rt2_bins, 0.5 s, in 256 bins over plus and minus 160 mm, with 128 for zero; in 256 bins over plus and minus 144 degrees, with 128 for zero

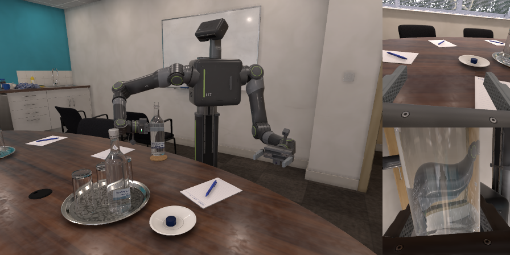R 180 -352 181, -7 99 -8, -100 -7 0, 74. L 652 28 137, 59 -80 -1, -80 -59 0, 106. Camera 1416 -462 481, -95 22 -24, 22 97 0

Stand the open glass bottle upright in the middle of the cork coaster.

0 128 128 112 128 128 128 106 128 128 128 128 128 128 9
